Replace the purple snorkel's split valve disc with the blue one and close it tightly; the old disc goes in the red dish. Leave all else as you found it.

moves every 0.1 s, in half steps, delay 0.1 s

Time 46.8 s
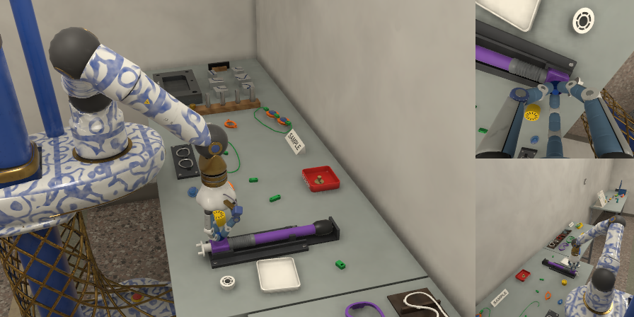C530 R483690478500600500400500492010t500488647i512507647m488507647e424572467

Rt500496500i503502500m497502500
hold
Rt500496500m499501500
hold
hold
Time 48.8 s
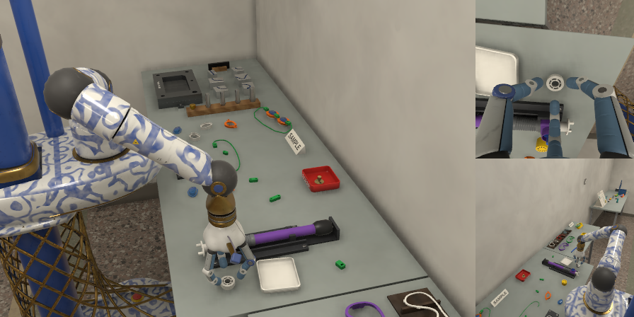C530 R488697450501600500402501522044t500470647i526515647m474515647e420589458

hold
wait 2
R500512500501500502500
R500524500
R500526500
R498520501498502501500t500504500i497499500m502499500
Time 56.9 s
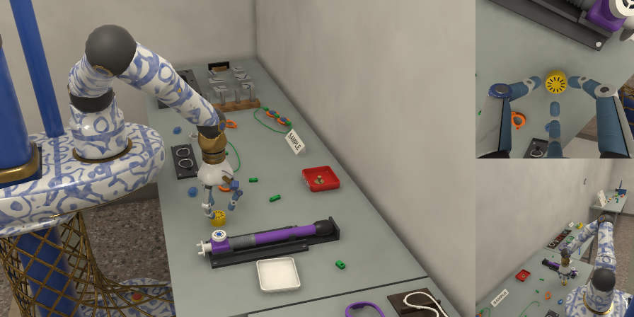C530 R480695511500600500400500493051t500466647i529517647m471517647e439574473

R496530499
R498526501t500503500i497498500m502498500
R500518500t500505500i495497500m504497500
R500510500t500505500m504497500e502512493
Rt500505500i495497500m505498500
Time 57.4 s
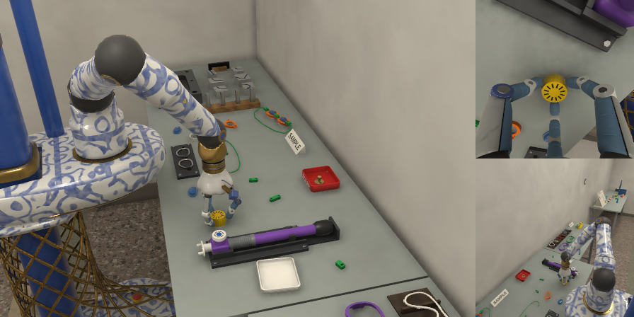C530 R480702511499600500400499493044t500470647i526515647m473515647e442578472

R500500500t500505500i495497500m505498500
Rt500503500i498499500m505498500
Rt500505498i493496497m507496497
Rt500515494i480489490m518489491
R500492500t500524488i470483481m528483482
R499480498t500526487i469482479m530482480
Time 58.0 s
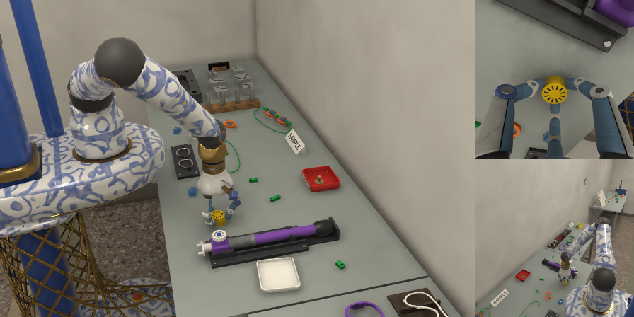C530 R480702511499600500400499493037t500473647i523513647m477513647e442579471

R501456489i470482480
R503436474i471482481
R503434441e429464492
R504442407e417480479
R504462394
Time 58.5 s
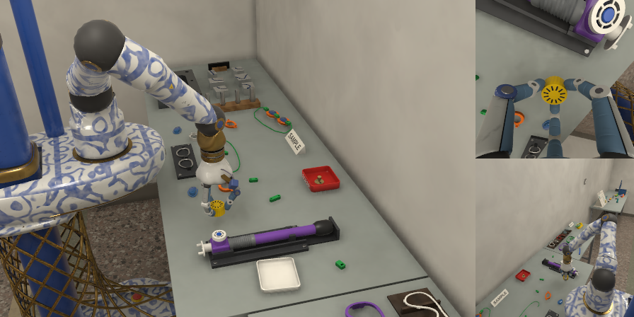C530 R480689504499600500400499493035t500474646i521512646m478513646e431570472

R506480400
R504494424500500500500
R502498449
R500500473
R500500487
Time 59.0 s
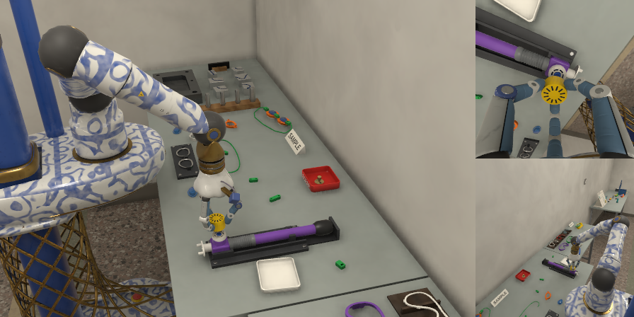C530 R481684481499600501400499493035t500474646i521512646m478513646e419572467

R500500494
hold
hold
hold
hold
R505508494499500498500
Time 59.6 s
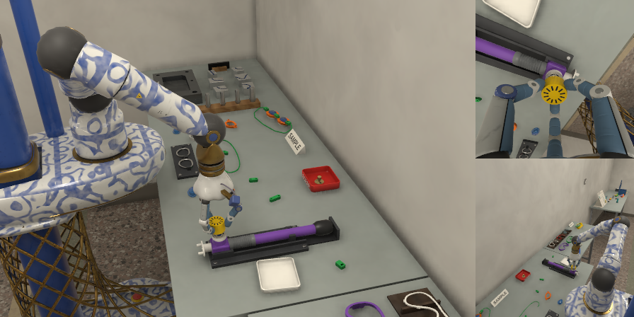C530 R481684479499600500400499493035t500474646i521512646m478513646e418572467

R507514489
R506516492
R501516498
R500516500
R501514502
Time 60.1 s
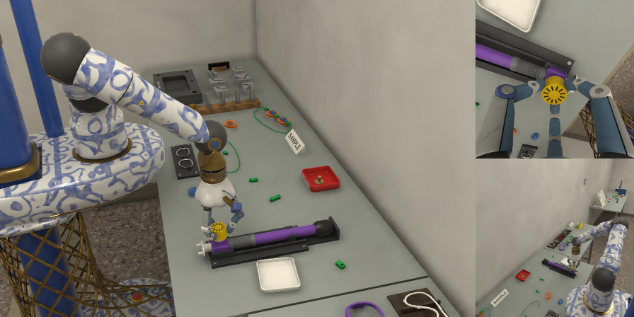C530 R482688478500600500400500493035t500474646i521512646m478513646e420574465

R500510500e500510494
R500506500
R500504500
Ri471483482m529481481
hold
hold
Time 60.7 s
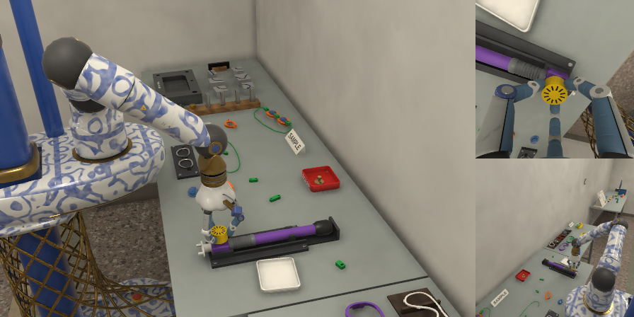C530 R482690478500600500400500492035t500474646i521512646m478513646e420576464

R500502500500516500500
R500504500500542500500
R498506501500570500500
R498504501501592502500
R498504501501604502500
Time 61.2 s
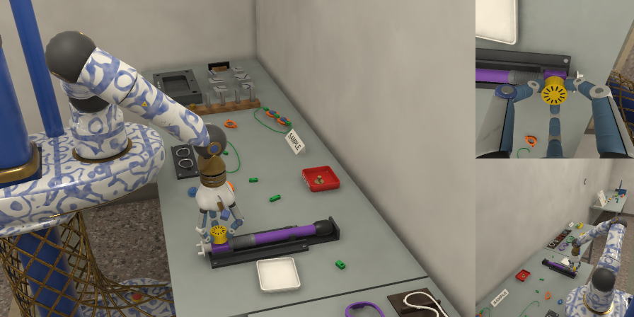C530 R482690478501600500405501531035t500474646i521512646m478513646e422574466

R498504501501608502500
R499504502501610502500
R499504502501610502500
R499504502501608502500
R499504502501608502500
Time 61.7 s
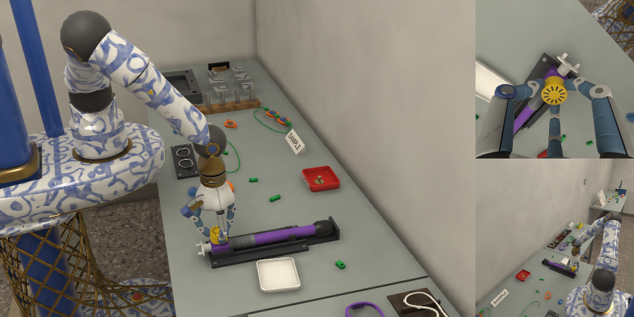C530 R482690478501600500477500597035t500474646i521512646m478513646e428566474

R499504502501610502500
R499504502501610502500
R499504504501610502500
R499504504501608502500
R499504504501608502500
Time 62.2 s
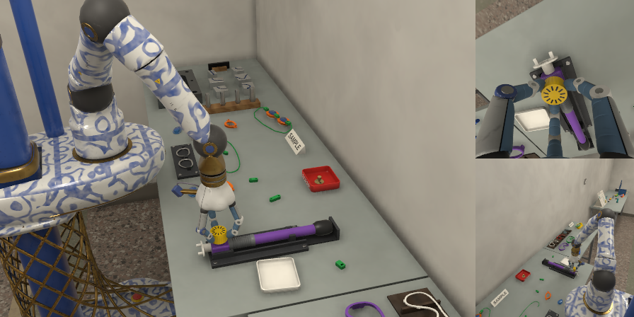C530 R482690478501600500572500569035t500474646i521512646m478513646e436561483

R499504504501608502500
R499506504501610502500
R501504504500610500500
R501504504500610500500
R501504504502608501500
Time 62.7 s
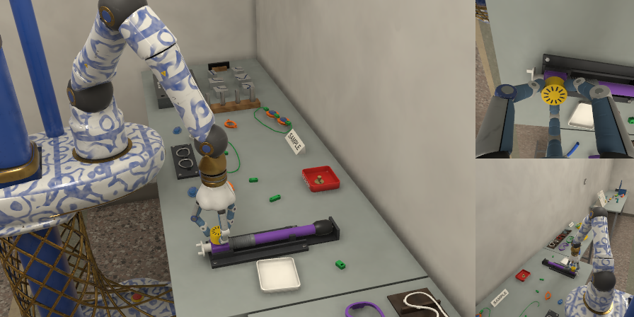C530 R483690478500600499597499474035t500475646i521513646m477513646e443558492

R501504502502608499500
R501506502500608500500
R501504504501608502500
R502504501501610502500
R502504501500610500500i473481483
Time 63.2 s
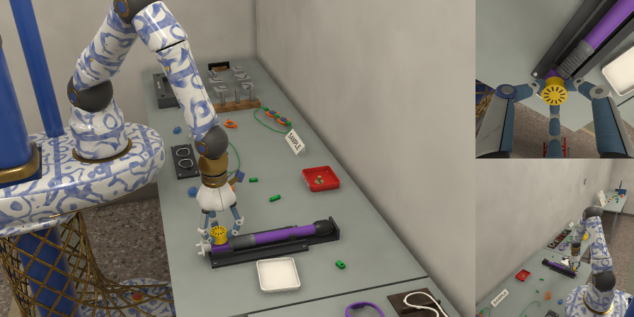C530 R483690478500600500528500404035t500475646i521513646m477513646e449557500

R501504502500608500500
R501506502500608500500
R501504502498610501500
R500504500498610501500
R500504500500608500500
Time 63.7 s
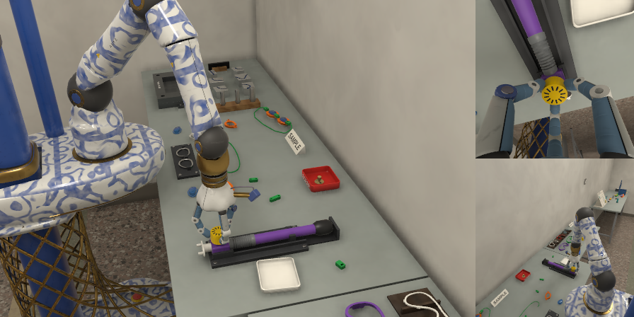C530 R483691478500600500432500427035t500475646i522512646m478513646e455558508

R500504500500608500500
R500506500501608502500
R500506500498608501500
R500504500498608501500
R500504500500602500500
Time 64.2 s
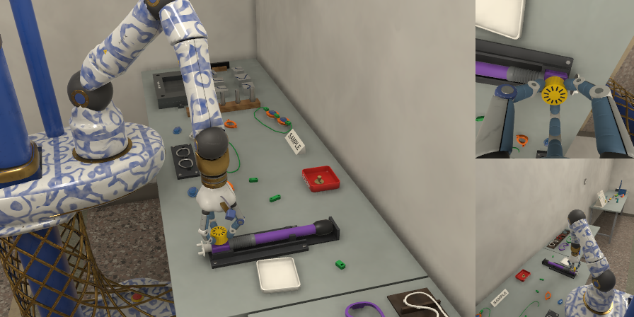C530 R483691478500600500402500521035t500475646i522512646m478513646e462560517

R500504500500592500500
R500504500500566500500
R500504500501530502500i471483482m529480481
hold
hold
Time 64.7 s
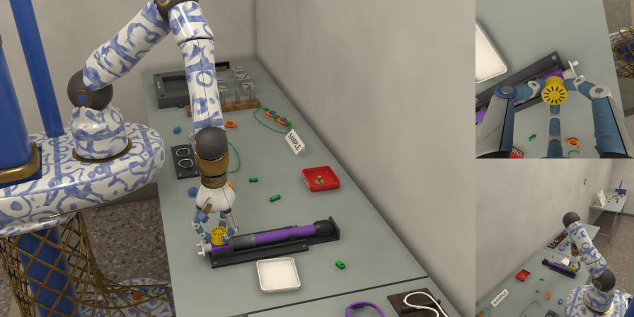C530 R483691478500600500430500571035t500475646i521513646m478513646e466563523

R501500502t500519491i478486488m523484487
Rt500507498i492495497m508494497
R501500502t500499500i501500500m500501500
Rt500499500m499501500
R501502502500492500500t500499500i501501500m499501500
R501502502500476500500t500499500i501501500m498501500
R501500502500440500500t500496500i505503500m496502500
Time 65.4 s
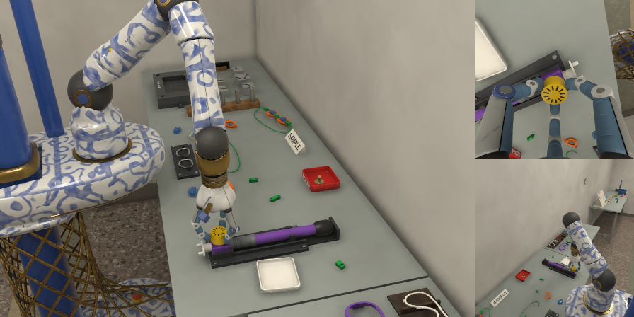C530 R483691478500600500426500568040t500472646i524514646m476514646e466563524

R500500500500406500500t500495500i506503500
R499498498499392498500t500495500m497502500
R500498500502390499500t500498500i502501500
R500500500502390499500
R500500500502390499500
